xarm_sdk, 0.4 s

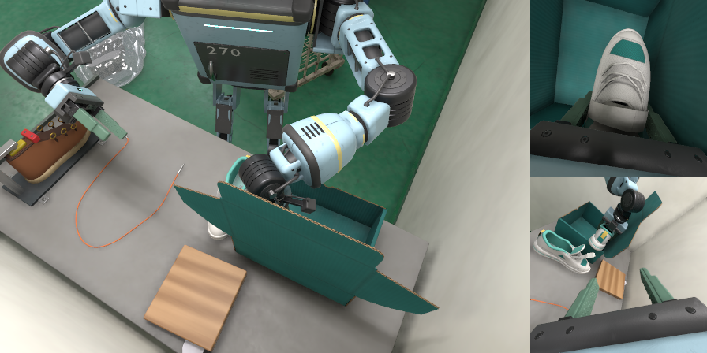R 475 -221 1153, 46 80 -38, 61 2 79, 69. L 582 147 985, 8 20 -98, 93 -36 1, 76. Base. Camera 878 130 1747, -50 -3 -87, -11 99 3
right.set_servo_cartesian([474.8, -221.3, 1152.6, 115.8, -28.7, 137.1])
right.set_gripper_position(537)
left.set_servo_cartesian([582.1, 146.6, 985.4, 179.5, -12.3, 69.1])
left.set_gripper_position(584)
base.move(0.0, 0.0, 0.0)

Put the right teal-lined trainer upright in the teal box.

right.set_servo_cartesian([477.1, -220.5, 1150.9, 115.9, -28.8, 137.0])
left.set_servo_cartesian([580.8, 138.7, 952.2, 180.2, -5.6, 68.9])
left.set_gripper_position(517)
base.move(-0.1, 0.0, 0.0)
